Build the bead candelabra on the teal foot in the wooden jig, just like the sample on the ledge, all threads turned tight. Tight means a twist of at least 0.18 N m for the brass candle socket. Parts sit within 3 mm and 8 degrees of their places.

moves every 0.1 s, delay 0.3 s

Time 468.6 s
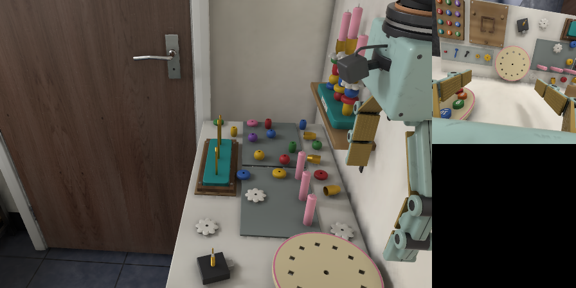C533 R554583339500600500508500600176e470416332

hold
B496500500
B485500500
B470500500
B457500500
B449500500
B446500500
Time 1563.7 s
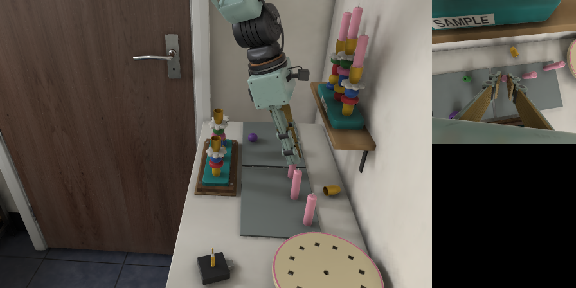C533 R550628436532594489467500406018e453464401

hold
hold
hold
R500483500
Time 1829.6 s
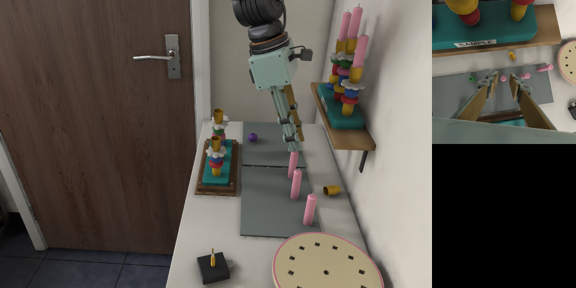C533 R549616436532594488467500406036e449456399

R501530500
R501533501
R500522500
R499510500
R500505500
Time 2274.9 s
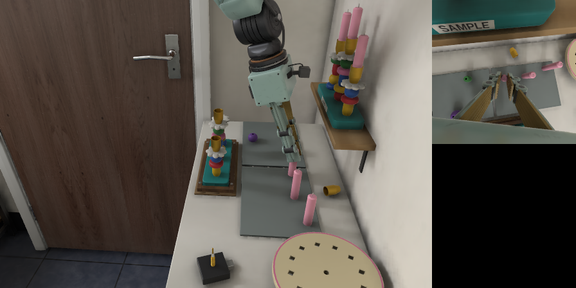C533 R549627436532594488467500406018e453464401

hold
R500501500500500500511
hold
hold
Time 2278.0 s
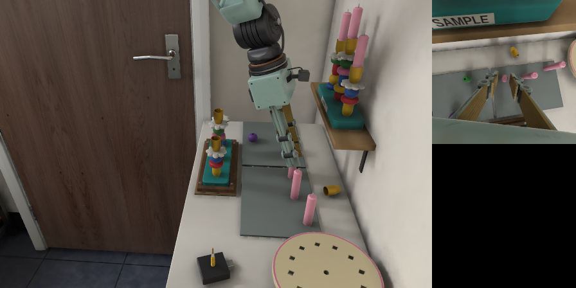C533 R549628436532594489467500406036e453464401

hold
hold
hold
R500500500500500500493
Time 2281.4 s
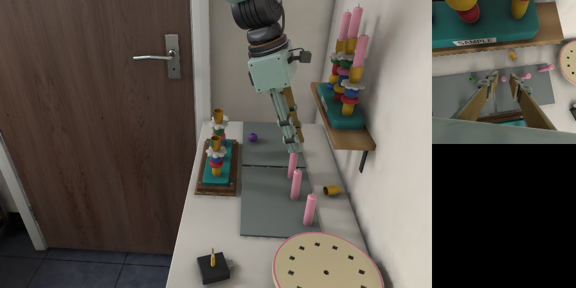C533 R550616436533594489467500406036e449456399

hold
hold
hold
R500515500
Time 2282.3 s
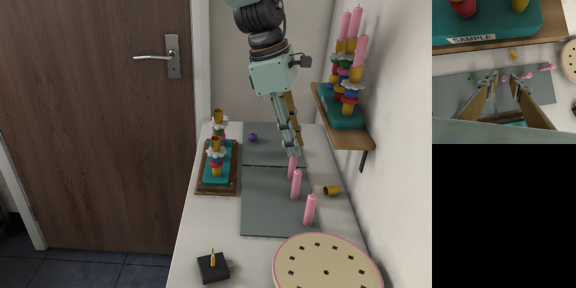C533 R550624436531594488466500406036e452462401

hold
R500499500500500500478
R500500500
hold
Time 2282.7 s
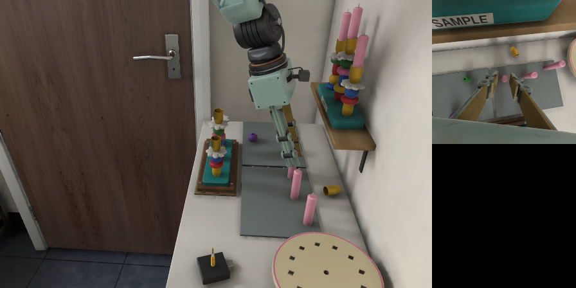C533 R549628436532594489466500406036e453464401

hold
hold
hold
R500500500500500500493
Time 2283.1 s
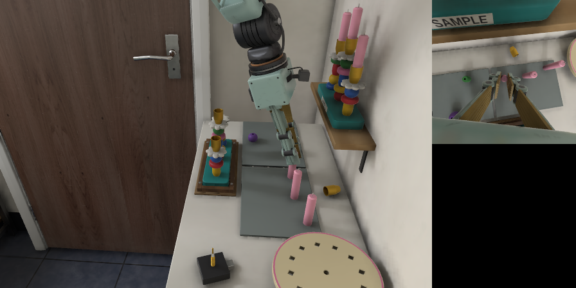C533 R549628436532594488466500406018e453464401

R500500500500500500504
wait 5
R500491500
R500484500
R500490500
R501504500
R501512500
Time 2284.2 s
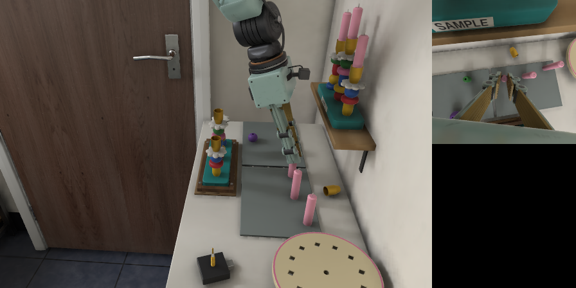C533 R549624436532594489466500406018e452462401

R500510500
R500506500
hold
hold
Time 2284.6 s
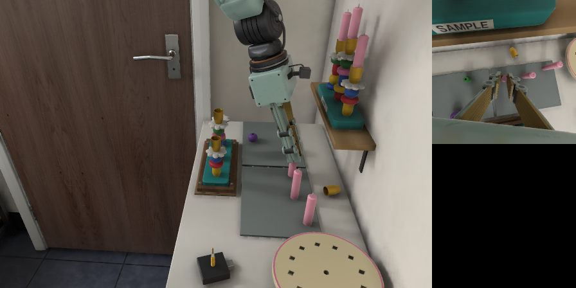C533 R550628436532594488466500406018e453464401

R500500500
hold
R500500500500500500511
R500500500
hold
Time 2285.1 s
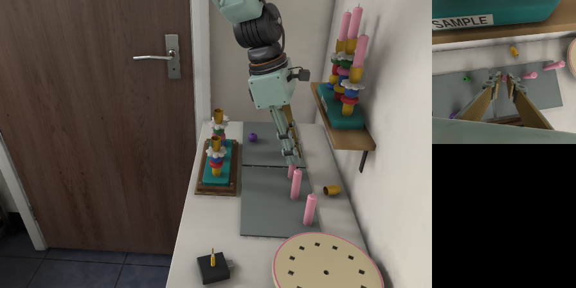C533 R550628436532594489466500406018e453464401

hold
hold
hold
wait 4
R500483500
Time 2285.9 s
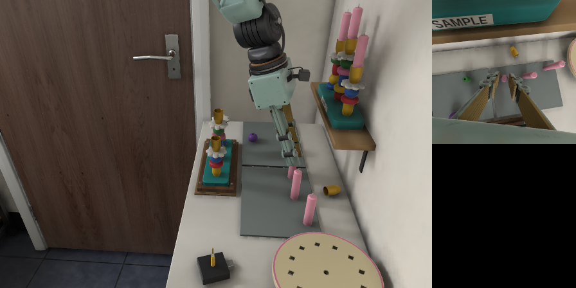C533 R550628436532594489466500406030e453464401

R500468500500500500506
R499467500
R500481501
R500493500
hold
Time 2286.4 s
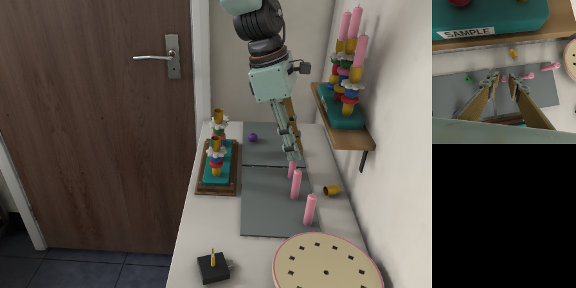C533 R549618436532594489466500406030e449458399

hold
hold
hold
hold
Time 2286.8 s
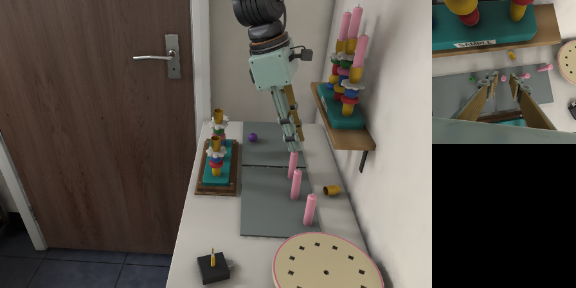C533 R549616436532594489466500406036e449457399

R500515500
R500530500
R501533500
R500523500
R499509500
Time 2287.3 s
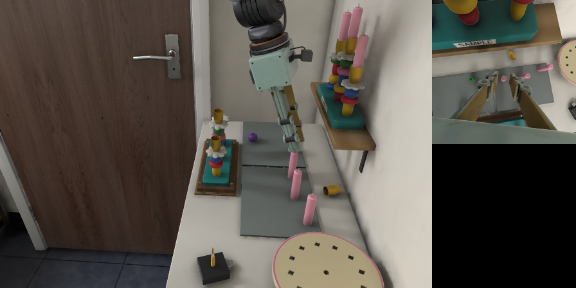C533 R549622436532594488466500406036e451460400

R500504500
R500500500
R500500500500500500478
hold
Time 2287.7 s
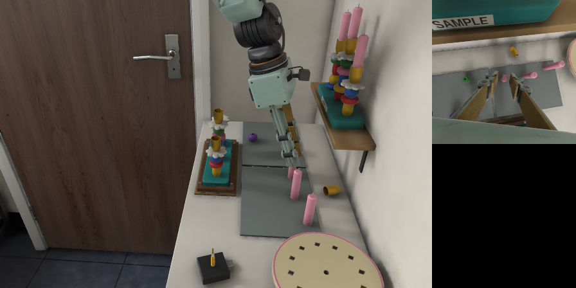C533 R549628436532594488466500406036e453464401

hold
hold
hold
hold
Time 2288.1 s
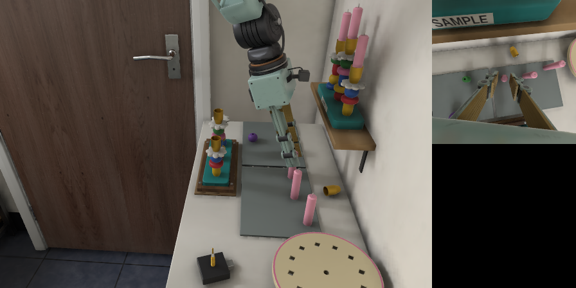C533 R549628436532594488466500406032e453464401

hold
R500500500500500500493
R500500500500500500504
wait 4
R500491500
R500484500
R499490500
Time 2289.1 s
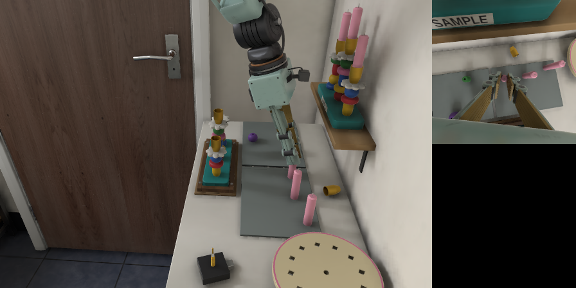C533 R549628436532594488466500406018e453464401

R501504500
R501512500
R500510500
hold
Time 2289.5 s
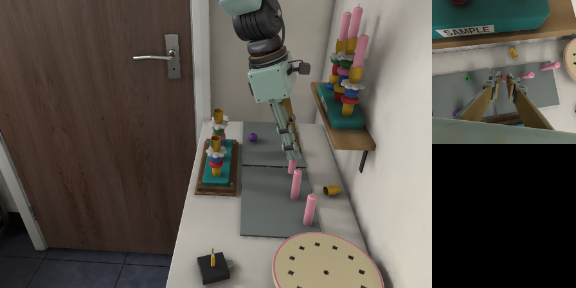C533 R549625436532594488466500406018e452462401

R500502500
hold
hold
R500500500500500500511
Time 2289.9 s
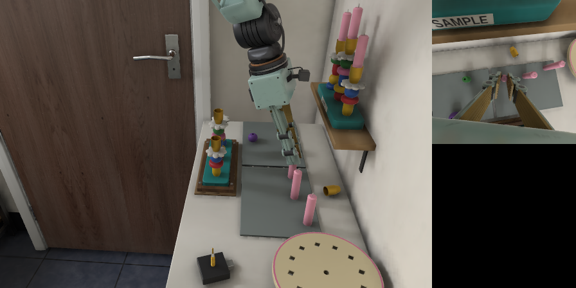C533 R549628436532594488466500406018e453464401

R500500500
hold
hold
hold
hold
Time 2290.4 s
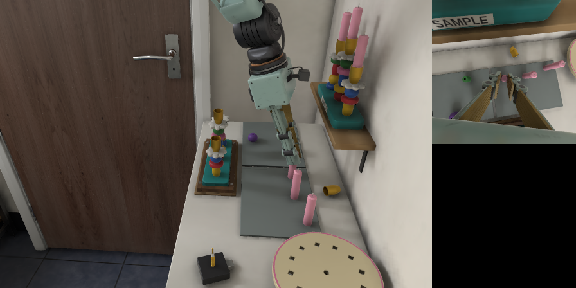C533 R550628436532594488466500406030e453464401

hold
R500483500
R500468500500500500506
R499466500
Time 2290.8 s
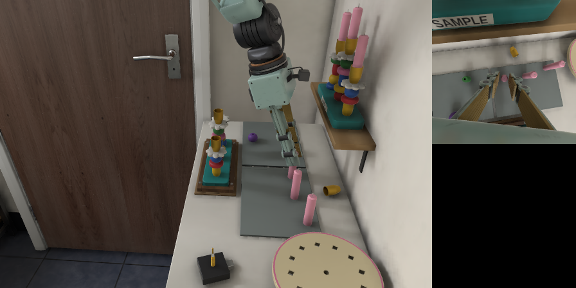C533 R550628436532594488466500406030e453464401

R500480501
R500493500
hold
hold
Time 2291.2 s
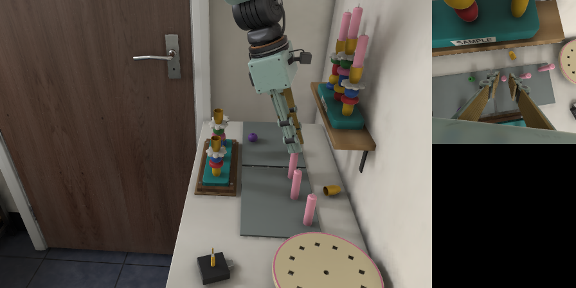C533 R549616436532594489466500406036e449457399

hold
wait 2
R500516500
R500530500
R501533500
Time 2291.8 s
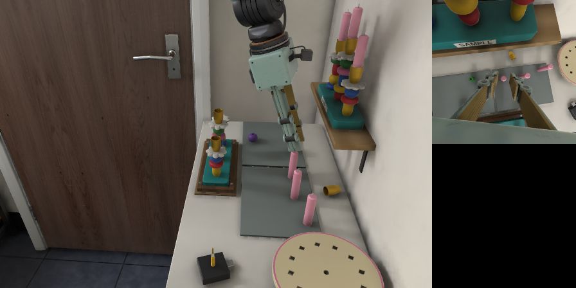C533 R549616436532594488466500406036e449457399

R500522500
R500510500
hold
hold
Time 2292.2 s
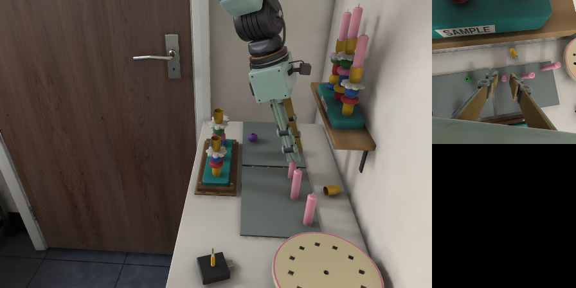C533 R550626436532594488466499406036e453464401

R500499500500500500478
hold
hold
hold
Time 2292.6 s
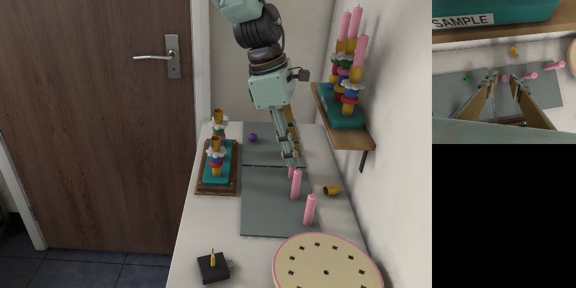C533 R550628436532594488466500406036e453464401

hold
hold
R499500500500500500493
R499500500500500500504
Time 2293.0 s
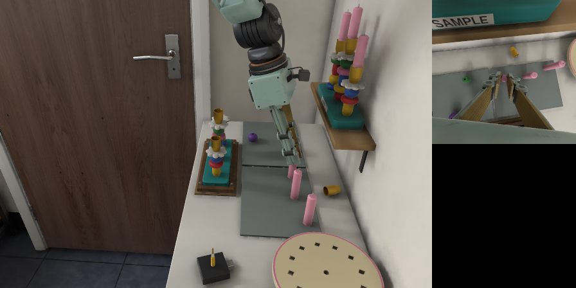C533 R550628436532594488466500406019e453464401

R500500500
hold
hold
hold
hold
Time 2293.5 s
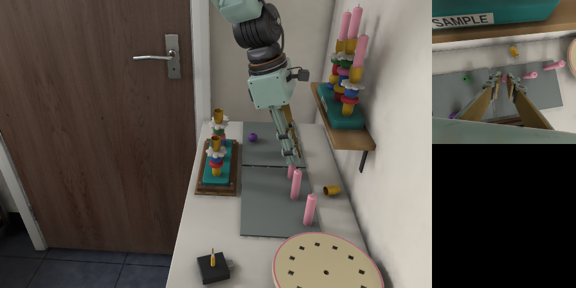C533 R549628436532594488466500406018e453464401

R500491500
R500484500
R499490500
R500504500
R501512500
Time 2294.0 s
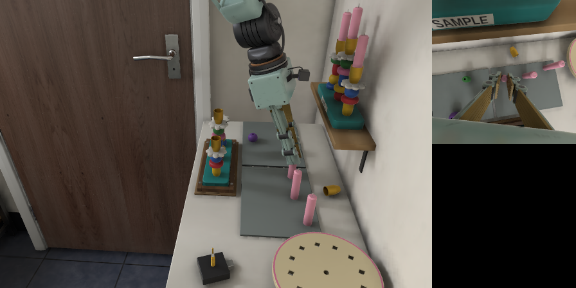C533 R549624436532594488466500406018e452462401

R501510500
R500506501
hold
hold
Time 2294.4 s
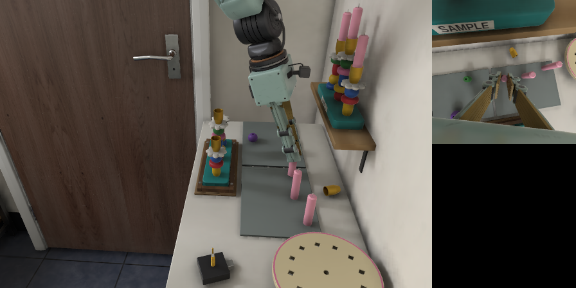C533 R550627436532594488466499406018e453464401

hold
R500501499500500500511
hold
hold
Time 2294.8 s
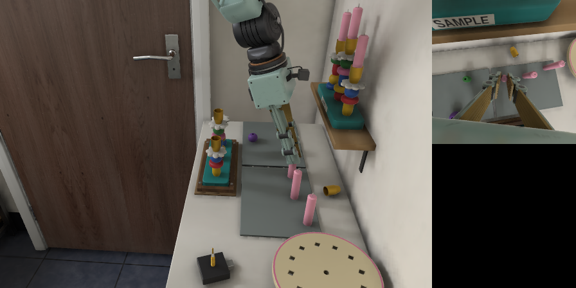C533 R549628436532594488466500406018e453464401

hold
hold
hold
R500483500
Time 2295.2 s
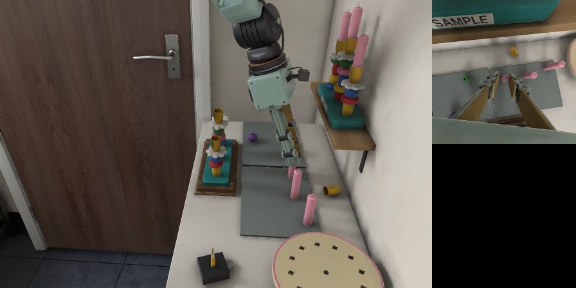C533 R549628436532594488466500406030e453464401

R500468500500500500506
R499467500
R500481500
R500493500
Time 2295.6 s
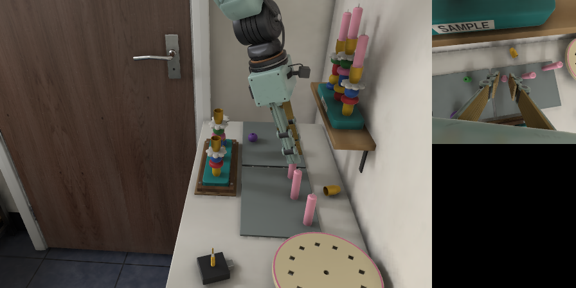C533 R549621436532594488466500406030e451460400

R501496500500500500500
hold
hold
hold
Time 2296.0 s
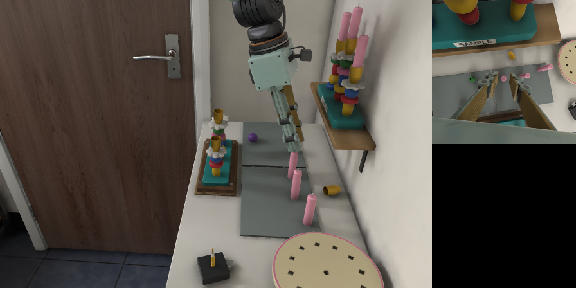C533 R549616436532594489466500406036e449456399

hold
R500516500
R500530500
R500533500
R499522500
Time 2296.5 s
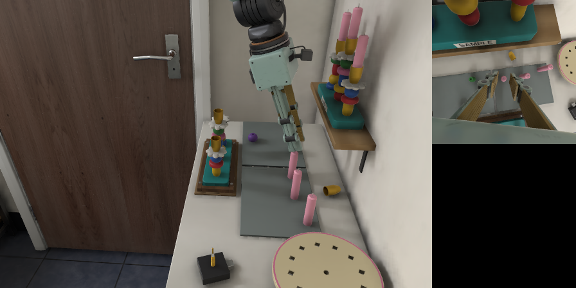C533 R549617436532594489466500406036e450458399

R499510500
R500505500
hold
R500499500500500500478
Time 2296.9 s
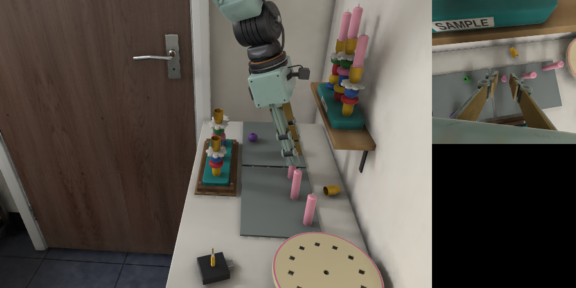C533 R549628436532594488466500406036e453464401

hold
hold
hold
hold
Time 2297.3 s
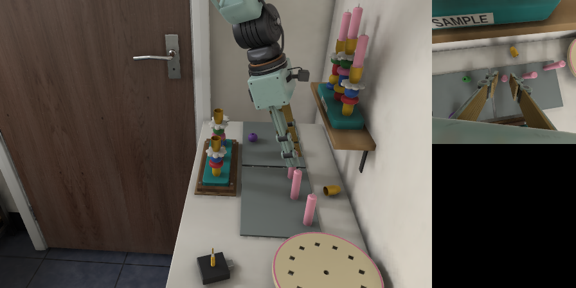C533 R549628436532594488466500406028e453464401

hold
R500501500500500500493
R500501500500500500504
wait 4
R500491500
R500484500
R500490500
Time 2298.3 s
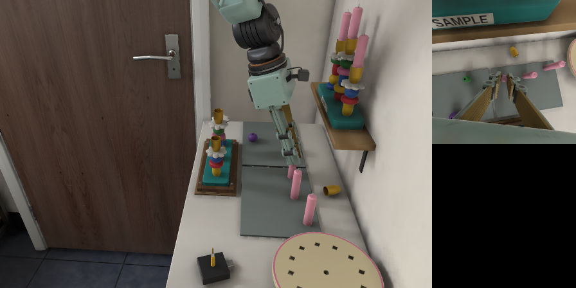C533 R549628436532594488466500406018e453464401

R501504500
R501512500
R500510500
hold
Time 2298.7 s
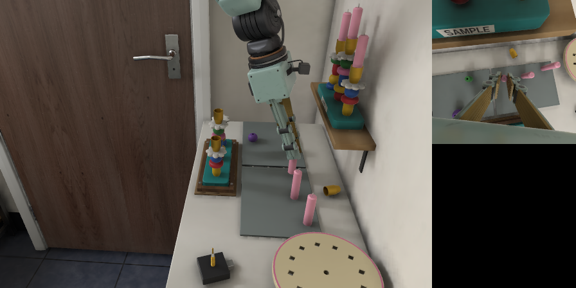C533 R550625436532594488466500406018e452462401

hold
R500500500
R500501500
hold
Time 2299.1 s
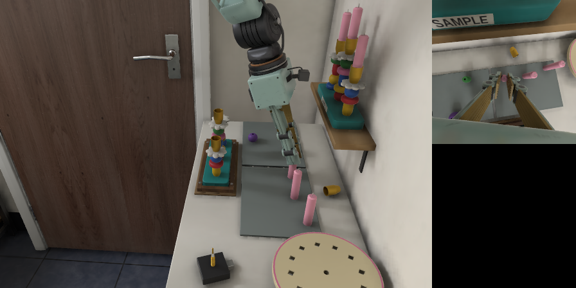C533 R550628436532594488466500406018e453464401

hold
R500500500500500500511
hold
hold
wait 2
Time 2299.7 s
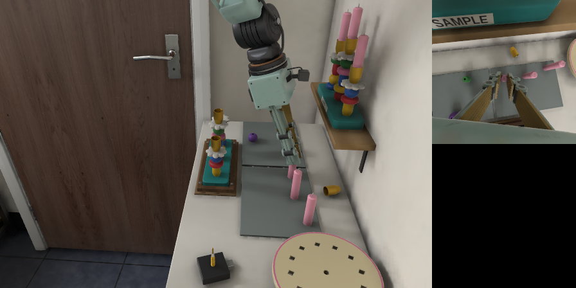C533 R550628436532594488466500406023e453464401

hold
hold
hold
R500483500
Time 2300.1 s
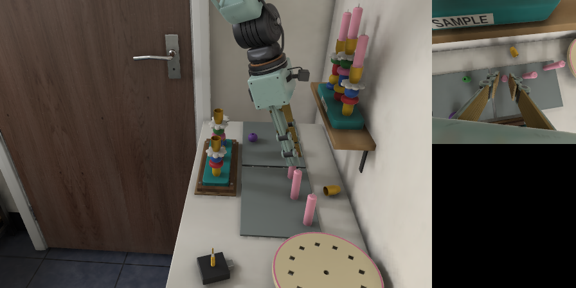C533 R550628436532594488466500406030e453464401

R500468500500500500506
R499466500
R500481501
R500493500
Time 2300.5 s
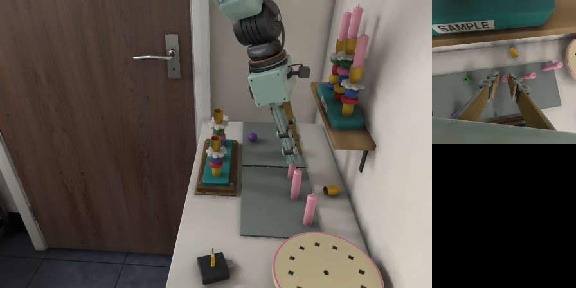C533 R549621436533594488466500406030e451460400

hold
hold
hold
hold
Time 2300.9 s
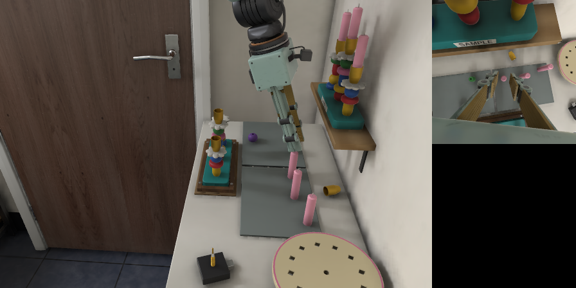C533 R549616436532594488466500406036e449456399

hold
R500516500
R500530500
R501533500
R500522500
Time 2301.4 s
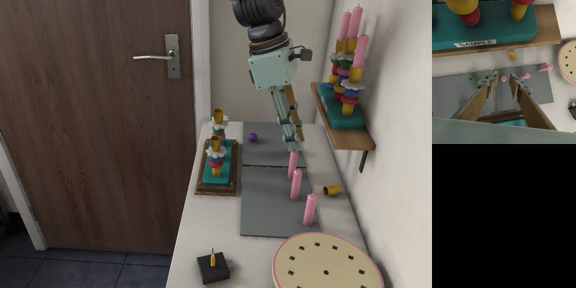C533 R549620436532594488466500406036e449458399

R500510500
hold
hold
R499499500500500500478
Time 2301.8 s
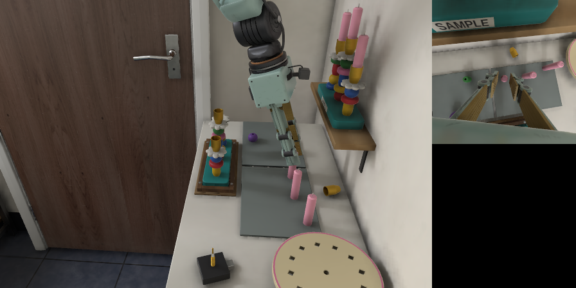C533 R550628436532594488466500406036e453464401

hold
hold
hold
hold
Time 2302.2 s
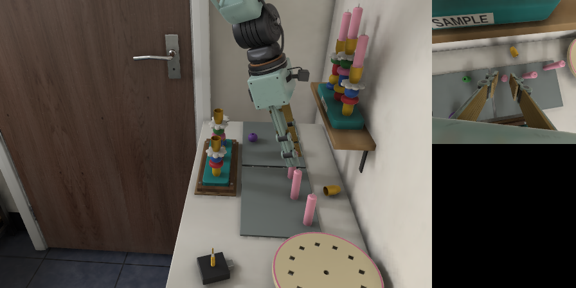C533 R549628436532594488466500406031e453464402

hold
R500500500500500500493
R500500500500500500504
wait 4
R500491500
R500484500
R500490500
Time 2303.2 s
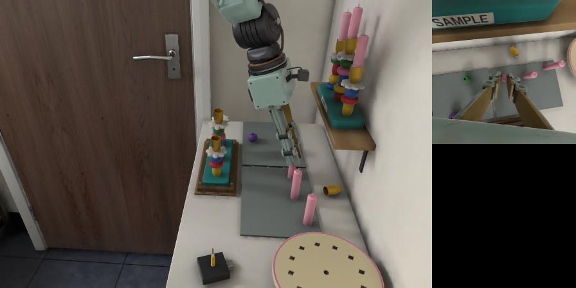C533 R549628436532594488466500406018e453464402

R501504500
R501512500
R500510500
R500506500
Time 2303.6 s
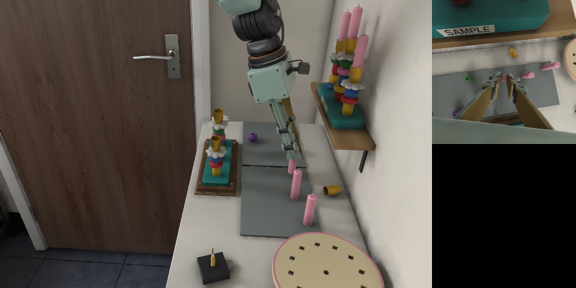C533 R549625436532594488466500406018e452462401

hold
hold
hold
R500501500500500500511
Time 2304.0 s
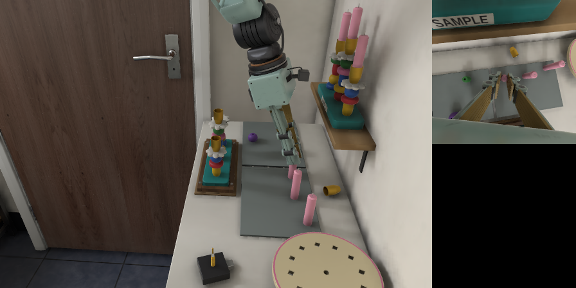C533 R549628436532594488466500406018e453464401

hold
hold
hold
hold
hold
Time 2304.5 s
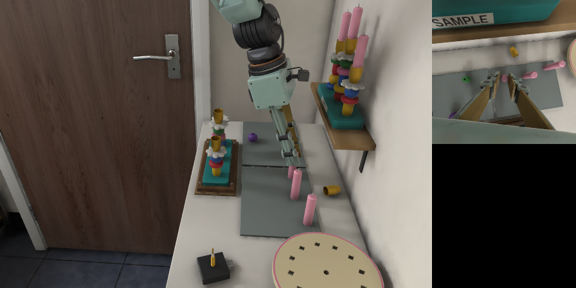C533 R549628436532594488466500406030e453464401

R500483500
R500467500500500500506
R499466500
R500481500
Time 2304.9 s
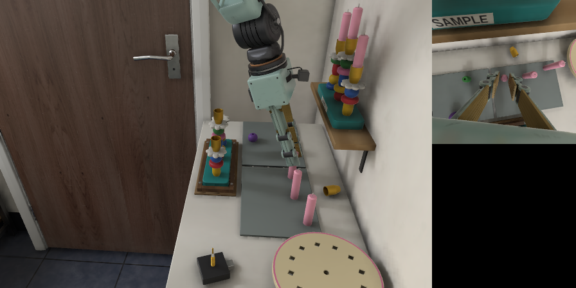C533 R550626436532594488466500406030e452462401

R500494500500500501500
hold
hold
hold
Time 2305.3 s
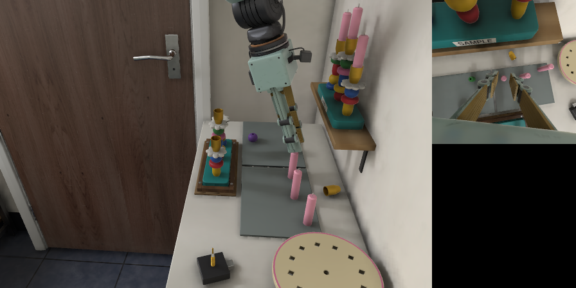C533 R549616436532594489466500406036e449456399

hold
hold
R501515500
R501529500
R501533500
